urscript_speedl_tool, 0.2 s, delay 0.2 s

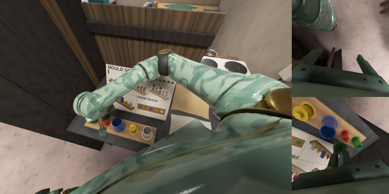R -204 454 207, -19 94 28, -84 -1 -54, 14. L -345 562 -117, 0 100 0, -89 0 -46, 110. Base. Head -28 55. Camera 627, 0 82 57, 100 0 0

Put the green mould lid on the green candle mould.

speedl(in_tool([-0.072, 0.081, 0.027, 0.00, 0.00, 0.00]), a=5) # right
rq_move(255) # right
speedl(in_tool([0.000, 0.000, 0.000, 0.00, 0.00, 0.00]), a=5) # left
rq_move(0) # left
set_base([0.000, 0.000, 0.00])
set_head([0.00, 0.00])
